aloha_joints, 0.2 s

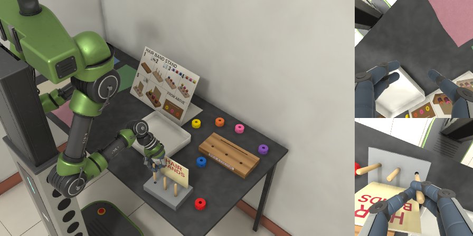R joints -5 -37 131 -38 -79 -109, 262 -273 928, 1 0 -100, -43 90 0, 0, tips 0 -4 143, 12 3 145, -12 3 145. L joints -17 -20 132 -34 -91 -125, 360 201 994, 0 0 -100, 71 71 0, 50, tips 0 34 145, 12 -33 146, -12 -33 146. Torso joints 746. Base. Camera -409 -1071 2214, 52 51 -69, 70 -71 0
[-0.291, -0.345, 2.304, -0.600, -1.582, -2.187, 0.40, 0.000, 0.034, 0.145, 0.012, -0.033, 0.146, -0.012, -0.033, 0.146, -0.081, -0.642, 2.282, -0.657, -1.386, -1.897, 0.00, 0.000, -0.004, 0.143, 0.012, 0.003, 0.145, -0.012, 0.003, 0.145, 0.746, 0.000, 0.000, 0.000]

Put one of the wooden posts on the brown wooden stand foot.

[-0.291, -0.345, 2.304, -0.600, -1.582, -2.187, 0.39, 0.000, 0.034, 0.145, 0.012, -0.033, 0.146, -0.012, -0.033, 0.146, -0.103, -0.623, 2.387, -0.651, -1.507, -1.963, 0.00, 0.000, 0.006, 0.138, 0.012, -0.005, 0.141, -0.012, -0.006, 0.141, 0.746, 0.000, 0.000, 0.000]
